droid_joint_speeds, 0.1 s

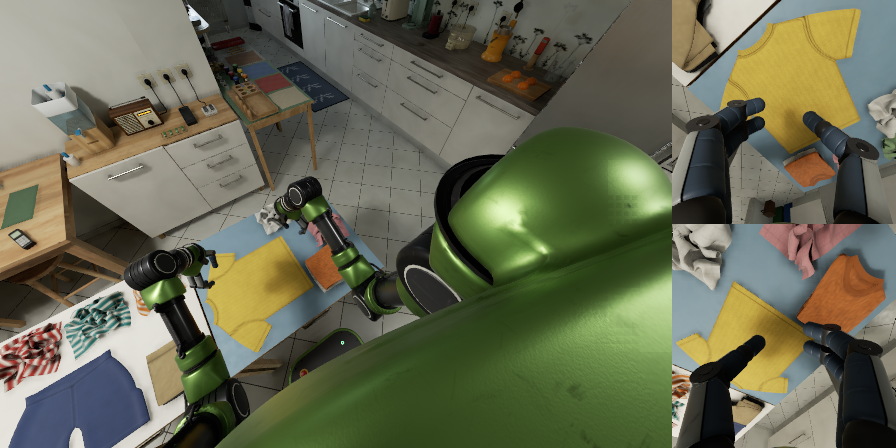R joints -2 6 113 23 -86 147, 529 -159 1058, 0 0 -100, -76 -65 0, 42, tips 0 -30 146, 12 29 146, -12 29 146. L joints -4 6 113 23 -85 149, 531 151 1058, 0 0 -100, 77 -64 0, 42, tips 0 30 145, 12 -29 146, -12 -29 146. Torso joints 777. Base. Camera 90 -40 1768, 43 -31 -85, -58 -82 0

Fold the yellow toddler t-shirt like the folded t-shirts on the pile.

[0.00, 0.00, -0.01, 0.00, 0.01, 0.00, 0.67, 0.000, 0.000, 0.000, 0.000, 0.000, 0.000, 0.000, 0.000, 0.000, 0.01, 0.00, 0.03, 0.00, -0.03, 0.01, 0.67, 0.000, 0.000, 0.000, 0.000, 0.000, 0.000, 0.000, 0.000, 0.000, -0.094, 0.000, 0.000, 0.00]
